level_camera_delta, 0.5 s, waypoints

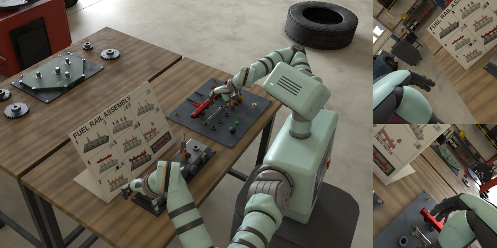R 167 1011 1286, -1 100 -1, -83 0 56, 52, tips 12 7 104, 20 72 106, 5 72 105. L -102 896 685, 0 100 0, 87 0 -49, 81, tips 13 10 103, 18 -89 104, 3 -89 105. Base. Camera 1170, 2 66 75, 100 -3 0

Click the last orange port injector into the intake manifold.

R597574662501501499501t500500500i500500500m500500500 L500500500500500500500 B500500500
